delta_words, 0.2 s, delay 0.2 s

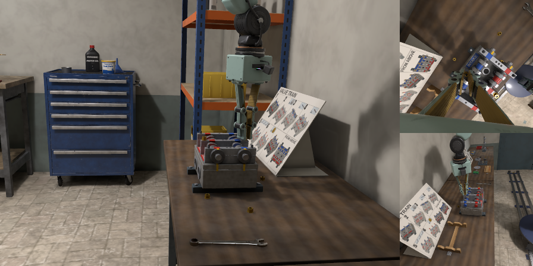R 152 260 1129, 0 100 0, -81 0 -59, 12. Base. Camera 427, 1 23 97, 100 -3 0

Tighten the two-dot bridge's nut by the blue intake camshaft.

R down 5 cw 27 close 12
